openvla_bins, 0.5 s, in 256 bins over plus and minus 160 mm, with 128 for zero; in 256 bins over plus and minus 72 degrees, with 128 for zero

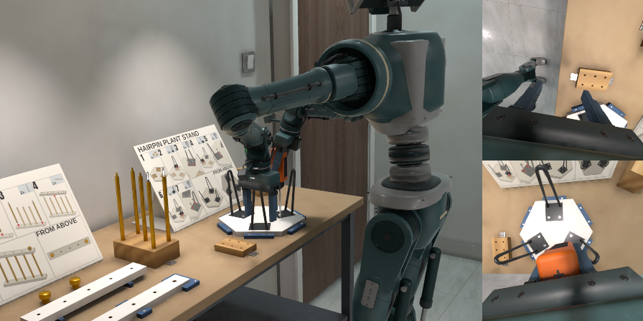R 116 22 1843, -25 90 36, 42 -23 88, 42. L 52 144 1571, 5 97 24, -75 -12 66, 75. Base. Camera 647, -4 -97 -24

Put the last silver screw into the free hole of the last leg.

128 136 130 128 128 128 74 128 128 128 128 128 128 175 128 128 128
